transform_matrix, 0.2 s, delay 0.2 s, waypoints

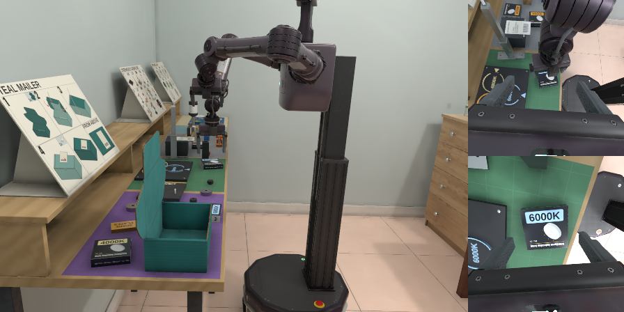R 435 3 75, 0 0 -100, -96 -26 0, 106. L 450 114 303, 0 -67 -74, -100 0 0, 102. Base. Camera 370 1581 504, -2 -96 -28, -100 1 3
right matrix: 0.264 -0.965 -0.003 0.435 -0.965 -0.264 0.002 0.003 -0.003 0.003 -1.000 0.075; gripper: 0.106
left matrix: 0.003 -1.000 0.000 0.450 -0.743 -0.002 -0.670 0.114 0.670 0.002 -0.743 0.303; gripper: 0.102
base: 0.000 0.000 0.000

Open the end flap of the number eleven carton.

right matrix: 0.264 -0.964 -0.006 0.435 -0.964 -0.264 0.000 0.003 -0.001 0.006 -1.000 0.035; gripper: 0.102
left matrix: 0.003 -1.000 -0.001 0.450 -0.743 -0.002 -0.670 0.114 0.670 0.003 -0.743 0.302
